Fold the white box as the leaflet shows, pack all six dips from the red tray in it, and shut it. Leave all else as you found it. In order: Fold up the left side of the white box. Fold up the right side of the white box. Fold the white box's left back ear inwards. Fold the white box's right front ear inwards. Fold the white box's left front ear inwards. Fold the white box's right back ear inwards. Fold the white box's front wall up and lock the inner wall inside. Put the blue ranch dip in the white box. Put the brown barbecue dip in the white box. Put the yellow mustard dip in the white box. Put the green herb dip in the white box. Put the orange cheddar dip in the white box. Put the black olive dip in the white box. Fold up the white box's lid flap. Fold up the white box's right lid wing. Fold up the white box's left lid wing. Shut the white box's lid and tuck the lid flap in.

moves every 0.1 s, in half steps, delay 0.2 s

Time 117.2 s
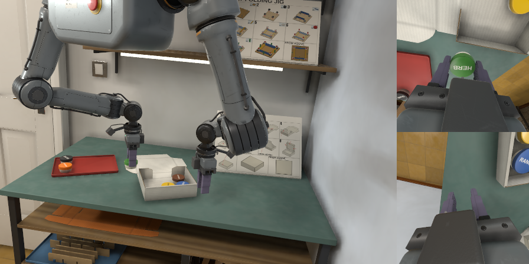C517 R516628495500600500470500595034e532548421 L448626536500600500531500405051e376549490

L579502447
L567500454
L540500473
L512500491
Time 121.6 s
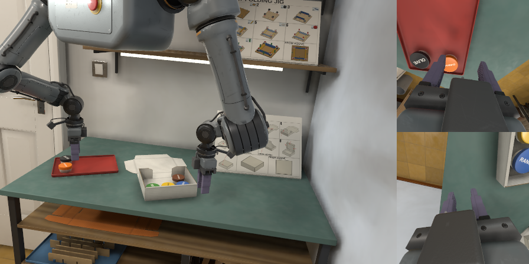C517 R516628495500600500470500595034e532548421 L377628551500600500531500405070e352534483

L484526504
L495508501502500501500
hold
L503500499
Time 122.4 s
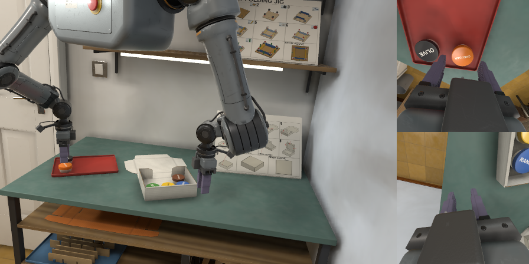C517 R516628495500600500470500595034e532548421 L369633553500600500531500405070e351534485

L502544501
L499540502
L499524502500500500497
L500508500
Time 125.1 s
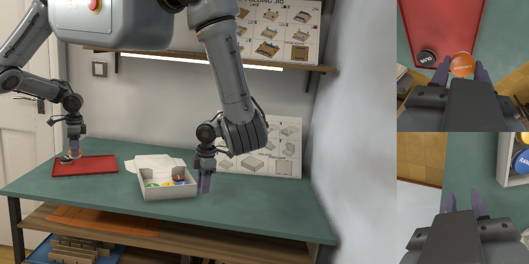C517 R516628495500600500470500595034e532548421 L387625552500600500531500405052e358539483

L605502489e545526506
L607502490e543526510
L605500489
L605500489
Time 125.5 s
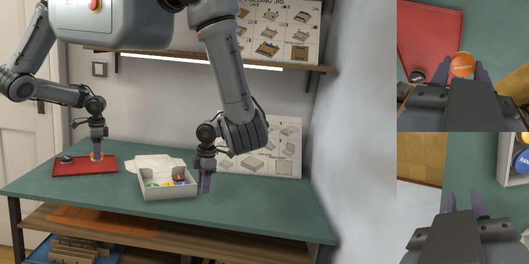C517 R516628495500600500470500595034e532548421 L410626549500600500531500405052e368545485

L605500489
L605500489
L605502489
L605502489
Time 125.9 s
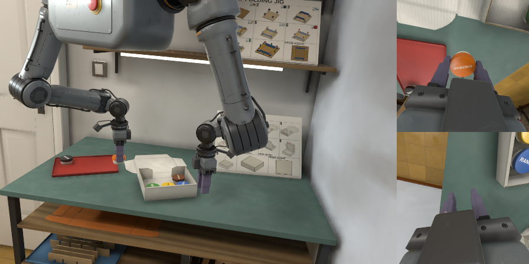C517 R516628495500600500470500595034e532548421 L434626547500600500531500405052e377549491

L603500488
L605500489
L605500489
L598500489
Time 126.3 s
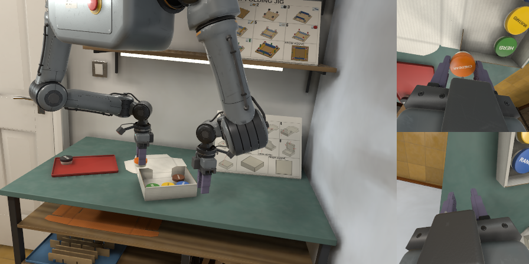C517 R516628495500600500470500595034e532548421 L457626544500600500531500405052e388553500

L582500491
L548500494
hold
hold
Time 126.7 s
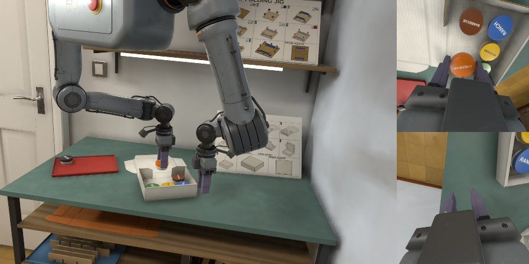C517 R516628495500600500470500595034e532548421 L477626542500600500531500405052e399554507

hold
L502522501
L499548502
L499562502
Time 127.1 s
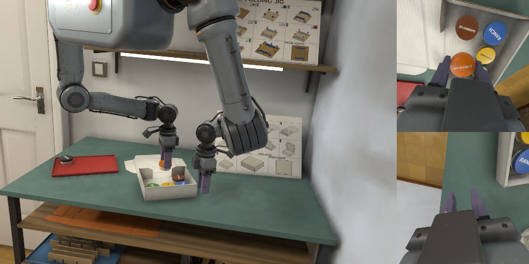C517 R516628495500600500470500595034e532548421 L478627542500600500531500405052e399554508

L500566500
L500552500
L500530500501500498509
L500514500
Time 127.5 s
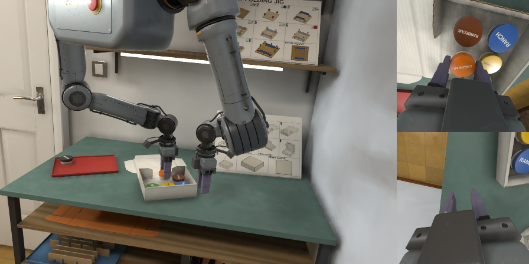C517 R516628495500600500470500595034e532548421 L478641542500600500531500405052e400553515

hold
hold
hold
L498500499
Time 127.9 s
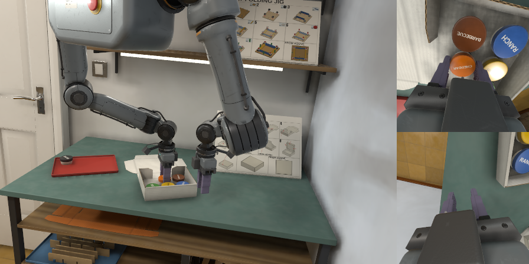C517 R516628495500600500470500595034e532548421 L478644542501600500531500405061e400553516

hold
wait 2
L500496500
L500486500
L500458500
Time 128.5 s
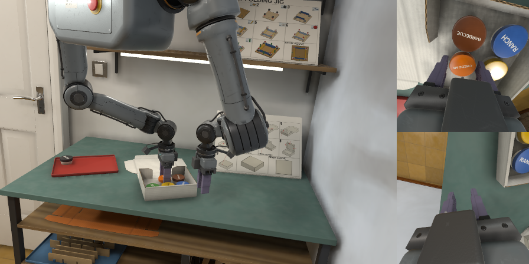C517 R516628495500600500470500595034e532548421 L478643542501600500531500405061e400553515

L495432501500500500509
L467432508
L439448517
L413472524
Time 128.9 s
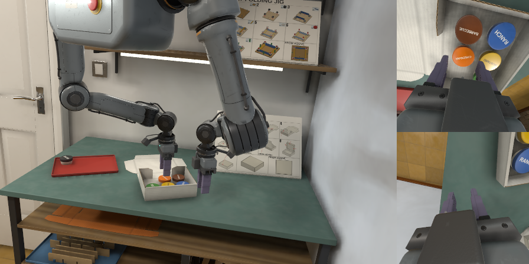C517 R516628495500600500470500595034e532548421 L475631543501600500531500405061e396554509

L399492528
L395500527
L396502528
L398502529
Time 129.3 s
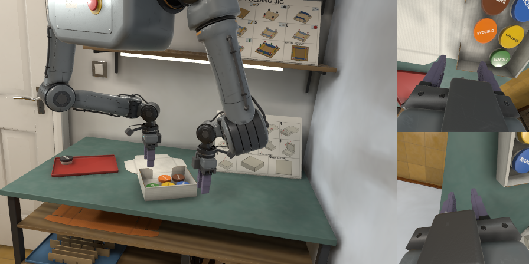C517 R515628495500600500470500595034e532548421 L454627548501600500531500405070e385552499

L396500528e466490479
L397500527
L398500529
L398500529
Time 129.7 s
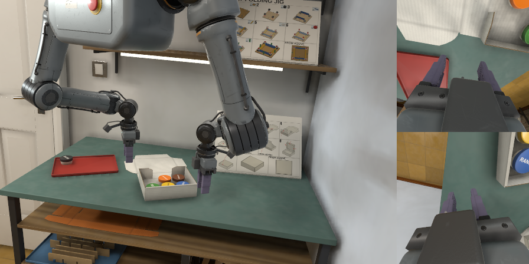C517 R516628495500600500470500595034e532548421 L428627556501600500531500405070e377550494

L399500528
L396500528
L396502528
L398500529
